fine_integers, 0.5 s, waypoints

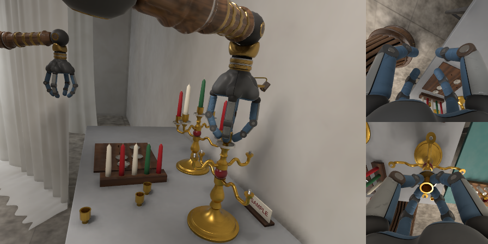R 625 -598 297, 0 3 -100, -88 -48 -1, 26, tips 0 -23 179, 23 0 178, 0 22 178, -23 0 180. L 471 359 259, 0 0 -100, 66 75 0, 59, tips 0 40 179, 39 0 179, 0 -39 179, -39 0 179. Camera 93 -936 468, 69 68 -24, 71 -69 11
62465,-59846,29668,-26814,15920,202,2585,0,-2331,17876,2255,-1,17841,-1,2213,17836,-2277,-21,17954,47115,35871,25896,11057,29369,-24,5939,0,3966,17866,3938,0,17890,-1,-3933,17890,-3935,0,17891

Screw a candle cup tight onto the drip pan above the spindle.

62396,-59760,29758,-29952,8633,118,3470,0,-2843,17829,2792,-24,17833,83,2688,17805,-2730,-8,17912,47092,35934,25886,11056,29358,-50,5931,0,4053,17864,3926,0,17895,-1,-3923,17895,-3925,0,17896
